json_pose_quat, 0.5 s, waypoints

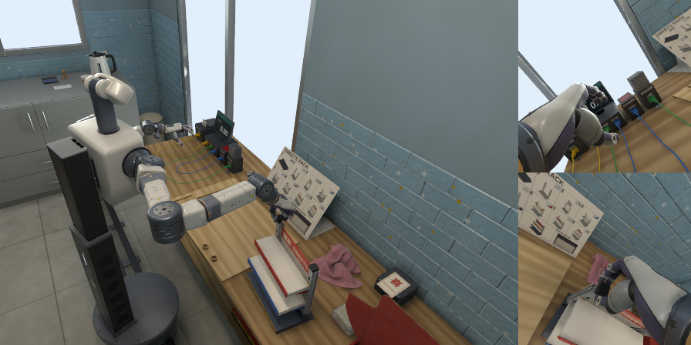R 347 -639 307, 2 0 -100, 93 -36 2, 21, tips 15 27 124, 24 63 125, 6 62 125, -10 42 56, -22 41 51. L 588 240 191, 53 -31 -79, -73 32 -61, 70, tips 15 -5 125, 24 -89 126, 7 -89 125, -10 -40 66, -22 -39 60. Base. Camera -458 -1179 1176, 64 52 -57, 67 -74 6
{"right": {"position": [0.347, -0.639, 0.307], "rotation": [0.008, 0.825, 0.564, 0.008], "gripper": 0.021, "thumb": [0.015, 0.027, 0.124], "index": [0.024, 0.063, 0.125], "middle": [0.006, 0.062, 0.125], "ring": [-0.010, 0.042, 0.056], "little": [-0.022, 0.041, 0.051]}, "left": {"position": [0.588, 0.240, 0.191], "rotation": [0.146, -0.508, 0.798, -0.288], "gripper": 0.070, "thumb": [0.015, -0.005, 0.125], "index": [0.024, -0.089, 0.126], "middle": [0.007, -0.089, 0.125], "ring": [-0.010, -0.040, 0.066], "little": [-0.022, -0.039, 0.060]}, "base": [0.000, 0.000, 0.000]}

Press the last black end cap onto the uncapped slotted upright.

{"right": {"position": [0.347, -0.640, 0.292], "rotation": [0.009, 0.823, 0.568, 0.008], "gripper": 0.006, "thumb": [0.017, 0.046, 0.119], "index": [0.022, 0.054, 0.122], "middle": [0.005, 0.052, 0.121], "ring": [-0.011, 0.042, 0.057], "little": [-0.021, 0.041, 0.052]}, "left": {"thumb": [0.015, -0.004, 0.125], "little": [-0.021, -0.039, 0.060]}}
